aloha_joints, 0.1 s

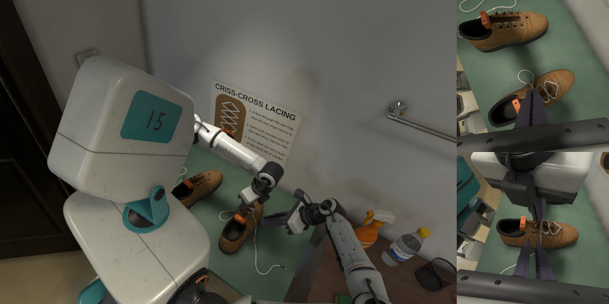R joints 107 50 -115 95 -39 65 112, 439 -130 136, -19 62 -76, 98 13 -14, 12. L joints 105 -6 -101 75 -77 97 -18, 431 -32 134, 3 26 -96, 99 -12 0, 3. Torso joints 299. Base. Camera -52 -315 924, 56 46 -68, 70 -71 9
[1.824, -0.107, -1.754, 1.315, -1.352, 1.695, -0.312, 0.03, 1.863, 0.879, -2.014, 1.656, -0.680, 1.131, 1.960, 0.10, 0.299, 0.000, 0.000, 0.000]

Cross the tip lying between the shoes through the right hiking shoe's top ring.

[1.814, -0.140, -1.770, 1.290, -1.357, 1.704, -0.298, 0.00, 1.862, 0.878, -2.015, 1.660, -0.682, 1.126, 1.963, 0.10, 0.299, 0.000, 0.000, 0.001]
